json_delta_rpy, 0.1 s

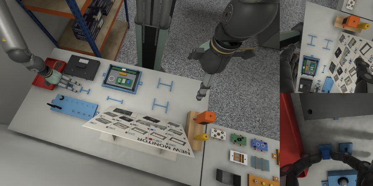R 439 -434 14, 0 1 -100, 0 100 1, 17, tips 0 -18 129, 23 103 129, 0 17 130, -23 103 129. L 382 259 372, -1 1 -100, 98 19 -1, 126, tips 0 76 145, 23 -74 147, 0 -74 147, -23 -74 147. Base. Camera 642 134 789, -33 -11 -94, -27 96 -2

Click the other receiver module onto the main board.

{"right": {"grip": 0.06, "thumb": {"thumb_x": 0.0, "thumb_y": 1.0, "thumb_z": 0.0}, "middle": {"middle_x": 0.0, "middle_y": -1.0, "middle_z": 0.0}}}
